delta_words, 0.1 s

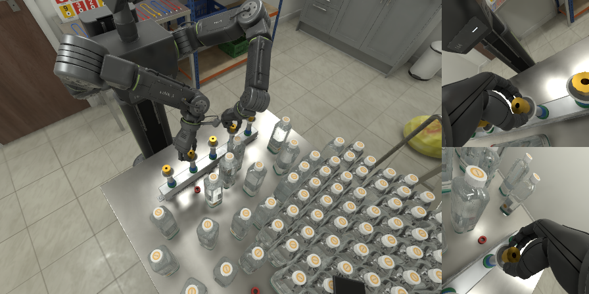R -91 653 420, 8 99 12, -53 15 -84, 25, tips 11 19 104, 20 56 105, 5 56 105, -8 35 47, -18 35 43. L 63 653 548, 11 99 -8, 84 -14 -53, 24, tips 13 -21 104, 21 -58 105, 6 -57 105, -8 -34 47, -18 -35 43. Base. Camera 823, 2 82 57, 100 -3 0

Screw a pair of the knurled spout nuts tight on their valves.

R right 2 away 2 ccw 36 tipleft 1 open 4t501498500i499502500m500503500r500499500l500500500 L right 1 away 1 tipaway 1 ccw 35 open 4t500503500i499498500m500497500r500499500l501501501 B500500500
